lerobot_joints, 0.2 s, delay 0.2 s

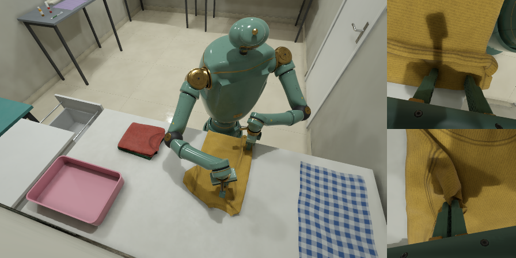R joints 56 41 -39 93 114 -126 -87, 521 -260 47, -4 22 -97, -23 -95 -21, 3. L joints 66 8 -80 110 107 -132 15, 348 -27 16, 0 0 -100, -79 62 0, 45. Torso joints 263. Base. Camera 850 -512 964, -60 19 -78, 34 94 -3
{"right_j1.pos": 56.0, "right_j2.pos": 41.3, "right_j3.pos": -39.2, "right_j4.pos": 93.0, "right_j5.pos": 114.3, "right_j6.pos": -126.4, "right_j7.pos": -87.5, "right_grip.pos": 3, "left_j1.pos": 66.5, "left_j2.pos": 8.0, "left_j3.pos": -80.5, "left_j4.pos": 109.9, "left_j5.pos": 106.8, "left_j6.pos": -131.7, "left_j7.pos": 14.8, "left_grip.pos": 41, "t1.pos": 262.7, "forward.pos": 0.0, "left.pos": 0.0, "turn_left.pos": 0.0}

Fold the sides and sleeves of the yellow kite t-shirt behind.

{"right_j1.pos": 53.0, "right_j2.pos": 42.3, "right_j3.pos": -33.3, "right_j4.pos": 89.1, "right_j5.pos": 120.0, "right_j6.pos": -126.4, "right_j7.pos": -105.4, "right_grip.pos": 1, "left_j1.pos": 66.0, "left_j2.pos": 8.1, "left_j3.pos": -80.6, "left_j4.pos": 109.4, "left_j5.pos": 106.3, "left_j6.pos": -131.6, "left_j7.pos": 14.4, "left_grip.pos": 41, "t1.pos": 262.4, "forward.pos": 0.1, "left.pos": -0.2, "turn_left.pos": 0.0}
